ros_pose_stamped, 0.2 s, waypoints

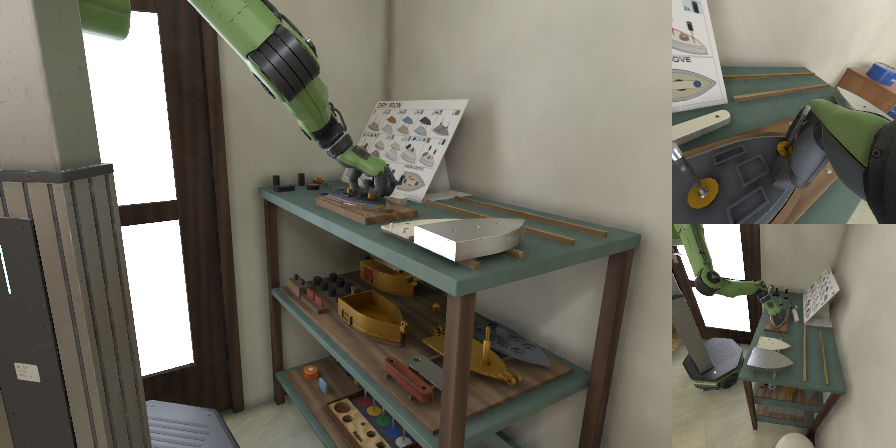R 325 -518 839, 28 -8 -96, -17 -98 3, 16, tips 17 25 107, 17 69 107, 6 44 73, -10 40 65. Base. Camera -694 -645 1050, 94 20 -26, 21 -98 -1
pose: {position: {x: 0.3246, y: -0.5178, z: 0.8388}, orientation: {x: 0.985, y: -0.085, z: 0.145, w: 0.028}}
gripper: {position: 0.0164}
thumb: {thumb_x: 0.0171, thumb_y: 0.0249, thumb_z: 0.1068}
index: {index_x: 0.0170, index_y: 0.0690, index_z: 0.1073}
middle: {middle_x: 0.0064, middle_y: 0.0437, middle_z: 0.0731}
ring: {ring_x: -0.0099, ring_y: 0.0400, ring_z: 0.0647}
base: {forward: 0.0000, left: 0.0000, turn_left: 0.000}

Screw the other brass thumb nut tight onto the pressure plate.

pose: {position: {x: 0.3261, y: -0.5165, z: 0.8386}, orientation: {x: 0.977, y: 0.153, z: 0.148, w: -0.002}}
gripper: {position: 0.0163}
thumb: {thumb_x: 0.0170, thumb_y: 0.0252, thumb_z: 0.1067}
index: {index_x: 0.0170, index_y: 0.0687, index_z: 0.1073}
middle: {middle_x: 0.0064, middle_y: 0.0438, middle_z: 0.0733}
ring: {ring_x: -0.0099, ring_y: 0.0401, ring_z: 0.0656}
base: {forward: 0.0001, left: 0.0000, turn_left: 0.000}
